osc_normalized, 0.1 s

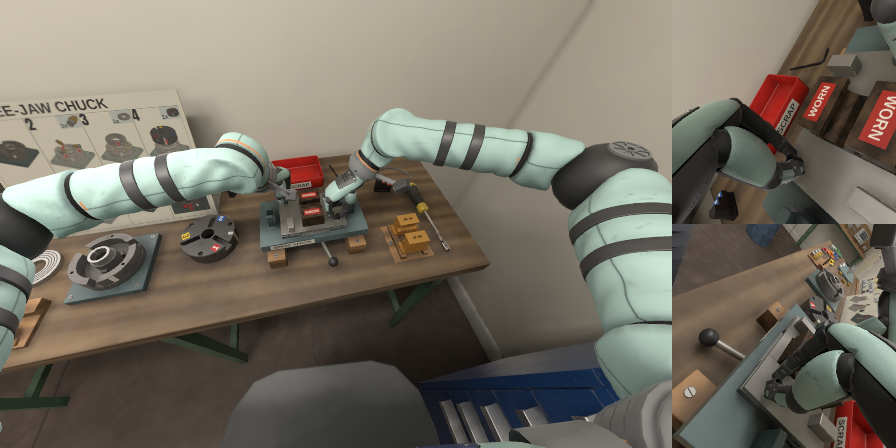R 476 -50 93, 0 0 -100, -17 99 0, 0, tips 12 32 104, 13 50 106, 6 38 53. L 533 73 93, -1 0 -100, -97 26 1, 0, tips 13 -31 104, 14 -49 106, 6 -38 53. Base. Camera 156 -8 492, 59 -7 -80, -9 -100 1

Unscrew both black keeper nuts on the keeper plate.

[0.000, 0.000, 0.000, 0.005, 0.007, 0.326, 1.00, 0.000, 0.000, 0.000, 0.000, 0.000, 0.000, 0.000, 0.000, 0.000, 0.000, -0.004, 0.002, -0.005, 0.012, 0.315, 1.00, 0.000, 0.000, 0.000, 0.000, 0.000, 0.000, 0.000, 0.000, 0.000, 0.000, 0.000, 0.000]
